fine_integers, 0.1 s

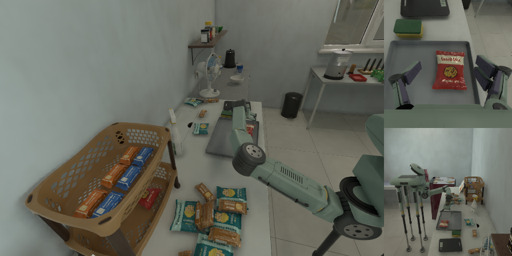R 576 -594 1007, -15 -70 -70, -99 12 8, 110. Base. Camera 604 429 1627, 26 -79 -56, -96 -26 -7
57631,-59406,100706,16421,-17961,5947,11043,0,0,0

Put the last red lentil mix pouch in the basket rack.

55695,-60434,98890,16149,-18184,5772,11042,0,2,-1
